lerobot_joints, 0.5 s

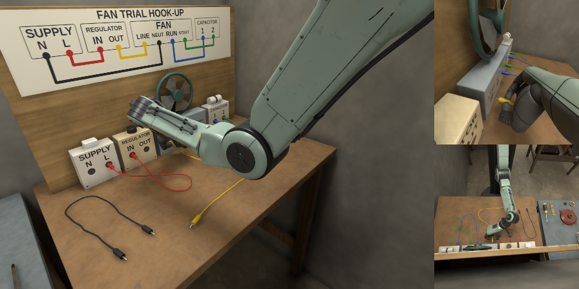R joints -18 23 72 -42 -82 113, 718 58 46, 43 4 -90, 9 -100 0, 0, tips 23 41 129, 25 67 131, 8 54 76, -14 52 67. Torso joints 694. Base. Camera -18 317 465, 75 -46 -48, -54 -84 -4
{"j1.pos": -18.4, "j2.pos": 23.2, "j3.pos": 72.1, "j4.pos": -42.1, "j5.pos": -82.5, "j6.pos": 112.7, "grip.pos": 0, "thumb_x.pos": 23.0, "thumb_y.pos": 41.1, "thumb_z.pos": 128.8, "index_x.pos": 24.7, "index_y.pos": 66.8, "index_z.pos": 131.4, "middle_x.pos": 8.3, "middle_y.pos": 54.1, "middle_z.pos": 75.7, "ring_x.pos": -14.2, "ring_y.pos": 51.9, "ring_z.pos": 67.3, "t1.pos": 694.3, "forward.pos": 0.0, "left.pos": 0.0, "turn_left.pos": 0.0}

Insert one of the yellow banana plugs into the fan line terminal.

{"j1.pos": -18.3, "j2.pos": 24.3, "j3.pos": 70.3, "j4.pos": -42.2, "j5.pos": -81.9, "j6.pos": 113.2, "grip.pos": 0, "thumb_x.pos": 23.9, "thumb_y.pos": 45.7, "thumb_z.pos": 127.2, "index_x.pos": 25.2, "index_y.pos": 62.7, "index_z.pos": 128.9, "middle_x.pos": 8.4, "middle_y.pos": 54.5, "middle_z.pos": 75.2, "ring_x.pos": -14.2, "ring_y.pos": 51.9, "ring_z.pos": 67.3, "t1.pos": 694.3, "forward.pos": 0.0, "left.pos": 0.0, "turn_left.pos": 0.0}
